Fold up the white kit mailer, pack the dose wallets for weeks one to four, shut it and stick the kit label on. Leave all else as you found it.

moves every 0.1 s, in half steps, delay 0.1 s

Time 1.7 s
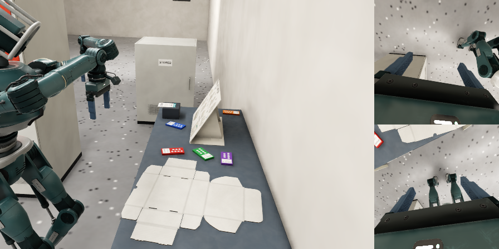C524 R423611523500600500482500402110e392573457 L363622684501600500481500402110e410568625

R500460500e500460500 L500460500e500460500
R500460500e500460500 L500460500e500460500
R500460500e500460500 L500460500e500460500
R500462500e500460500 L500462500e500460500
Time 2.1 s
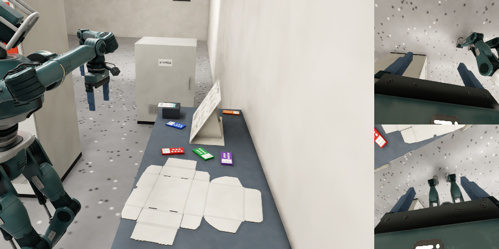C524 R423603523500600500482500402110e392565457 L363614684501600500481500402110e410559625

R500466500e501462499 L500466500e501462501
R500476500e501468499 L500476500e501468501
R500488500 L500488500e501482501
hold
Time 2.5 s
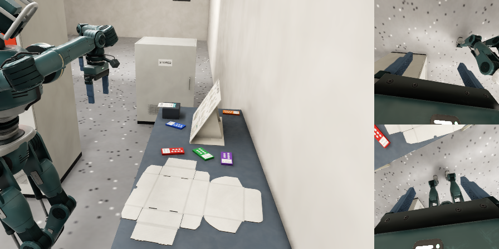C524 R423596523500600500482500402110e393557457 L363606684501600500481500402110e410551625

hold
hold
hold
R492518471 L481448518501510524500
R482538443 L462396536500522550500
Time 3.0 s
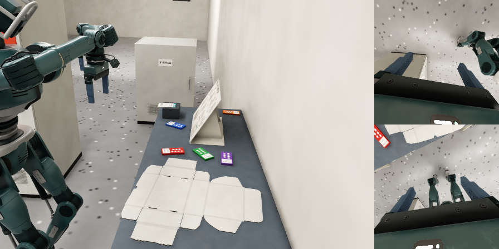C524 R423596523500600500482500402110e393556456 L363606684501600500481500402110e410551625

R477548429 L459366535499524564500
R478548430 L464354531498520571500
R478548433 L472344523496514575500
R478546433 L481336515495510579500
